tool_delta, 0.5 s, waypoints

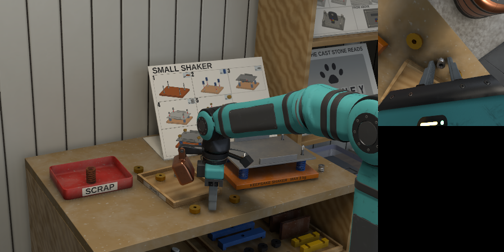R 88 744 1365, 0 100 0, -5 0 -100, 32. Camera 762, 1 36 93, 100 -3 0

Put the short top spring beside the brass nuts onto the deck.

R501500499500500499468
